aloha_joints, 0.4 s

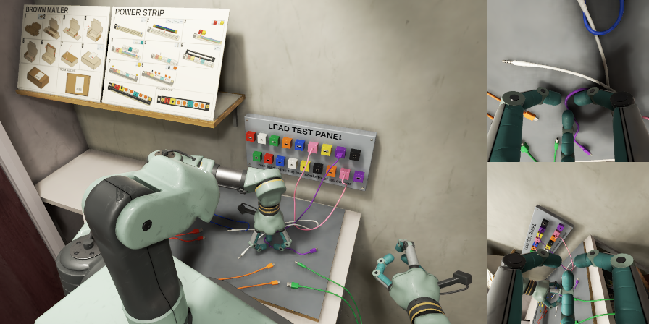R joints 64 66 -89 133 -14 -43 -72, 523 -172 184, 84 52 -12, -10 -6 -99, 22, tips 0 -19 132, 16 10 133, -16 9 132. L joints 81 35 -94 100 -129 99 73, 497 162 21, 0 0 -100, 79 61 0, 23, tips 0 19 133, 17 -9 133, -18 -11 133. Torso joints 325. Base. Camera -78 -221 799, 65 52 -56, 60 -80 -6
[1.422, 0.608, -1.641, 1.743, -2.254, 1.731, 1.271, 0.17, 0.000, 0.019, 0.133, 0.017, -0.009, 0.133, -0.018, -0.011, 0.133, 1.112, 1.158, -1.559, 2.328, -0.248, -0.747, -1.262, 0.15, 0.000, -0.019, 0.132, 0.016, 0.010, 0.133, -0.016, 0.009, 0.132, 0.325, 0.000, 0.000, 0.000]

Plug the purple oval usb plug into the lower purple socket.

[1.503, 0.569, -1.622, 1.744, -2.211, 1.806, 1.266, 0.16, 0.000, 0.019, 0.133, 0.017, -0.010, 0.133, -0.017, -0.010, 0.133, 1.112, 1.158, -1.559, 2.328, -0.249, -0.747, -1.261, 0.15, 0.000, -0.020, 0.132, 0.016, 0.010, 0.133, -0.016, 0.009, 0.132, 0.325, 0.000, 0.000, 0.000]
